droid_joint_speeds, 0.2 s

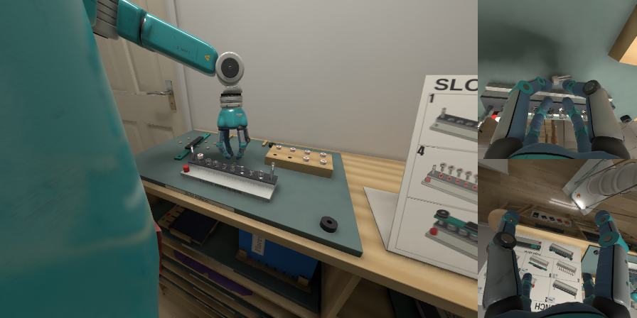R joints 127 61 -104 112 -54 76 155, 383 -168 318, 0 0 -100, 0 100 0, 126, tips 0 -73 123, 72 0 123, 0 72 123, -72 0 123. L joints 48 91 -67 112 -83 65 27, 356 422 63, -6 -16 -99, 100 -5 -5, 25, tips 0 19 123, 20 0 123, 0 -19 123, -20 0 123. Torso joints 485. Base. Head 55 28. Camera 129 75 266, 51 72 -47, 82 -57 0

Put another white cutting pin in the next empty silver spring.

[0.00, 0.00, 0.00, -0.01, 0.00, 0.00, 0.00, 0.00, 0.000, 0.000, 0.000, 0.000, 0.000, 0.000, 0.000, 0.000, 0.000, 0.000, 0.000, 0.000, -0.07, -0.13, -0.06, -0.10, -0.12, -0.06, 0.10, 0.80, 0.000, 0.000, 0.000, 0.000, 0.000, 0.000, 0.000, 0.000, 0.000, 0.000, 0.000, 0.000, 0.000, 0.000, 0.000, 0.00, 0.00, 0.00]
